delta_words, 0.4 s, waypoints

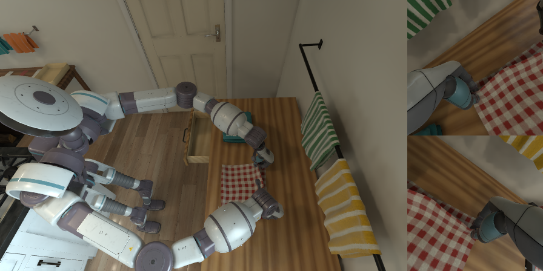R 176 1053 259, -35 94 4, 93 35 -8, 0, tips 20 51 153, 29 66 156, 5 64 154. L 188 1046 522, -34 94 3, -94 -34 8, 0, tips 22 -51 152, 29 -69 154, 6 -66 152. Base. Camera 1886, -10 81 58, 99 12 0

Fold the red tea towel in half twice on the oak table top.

R right 6 down 4 near 1 tipaway 0t503521492i499483493m501494497 L right 6 down 7 tipaway 0t502486495i499511496m500501499 B500500500
